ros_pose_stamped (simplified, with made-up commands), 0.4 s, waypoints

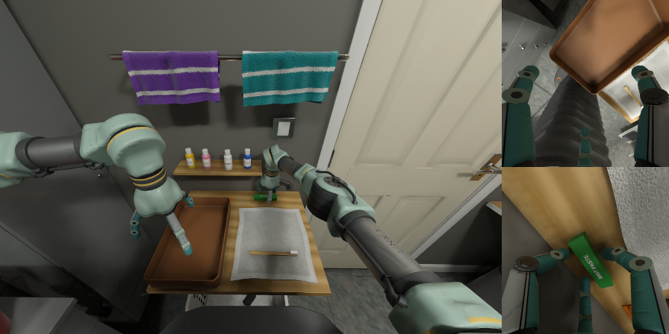R 698 -81 27, 16 2 -99, -48 88 -6, 56, tips 0 -36 147, 31 18 147, -31 18 147. L 373 200 230, 0 -1 -100, 96 -27 0, 142, tips 0 82 147, 71 -41 147, -71 -41 147. Base. Head 0 35. Camera 115 2 597, 82 0 -58, 0 -100 0
right_pose: {position: {x: 0.6984, y: -0.0810, z: 0.0267}, orientation: {x: -0.250, y: 0.965, z: -0.009, w: 0.079}}
right_gripper: {position: 0.0557}
right_thumb: {thumb_x: 0.0000, thumb_y: -0.0359, thumb_z: 0.1467}
right_index: {index_x: 0.0311, index_y: 0.0180, index_z: 0.1470}
right_middle: {middle_x: -0.0310, middle_y: 0.0178, middle_z: 0.1470}
left_pose: {position: {x: 0.3734, y: 0.1999, z: 0.2302}, orientation: {x: 0.798, y: 0.602, z: -0.003, w: 0.002}}
left_gripper: {position: 0.1421}
left_thumb: {thumb_x: 0.0000, thumb_y: 0.0820, thumb_z: 0.1466}
left_index: {index_x: 0.0711, index_y: -0.0411, index_z: 0.1465}
left_middle: {middle_x: -0.0711, middle_y: -0.0410, middle_z: 0.1465}
base: {forward: 0.0000, left: 0.0000, turn_left: 0.000}
head: {pan: 0.000, tilt: 0.610}

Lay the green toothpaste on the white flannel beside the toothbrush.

right_pose: {position: {x: 0.6983, y: -0.0814, z: 0.0191}, orientation: {x: -0.249, y: 0.965, z: -0.010, w: 0.080}}
right_gripper: {position: 0.0561}
right_thumb: {thumb_x: 0.0000, thumb_y: -0.0359, thumb_z: 0.1468}
right_index: {index_x: 0.0315, index_y: 0.0181, index_z: 0.1471}
right_middle: {middle_x: -0.0313, middle_y: 0.0179, middle_z: 0.1470}
left_pose: {position: {x: 0.3734, y: 0.1996, z: 0.2303}, orientation: {x: 0.798, y: 0.602, z: -0.002, w: 0.002}}
base: {forward: 0.0001, left: -0.0001, turn_left: 0.000}
head: {pan: -0.002, tilt: 0.610}
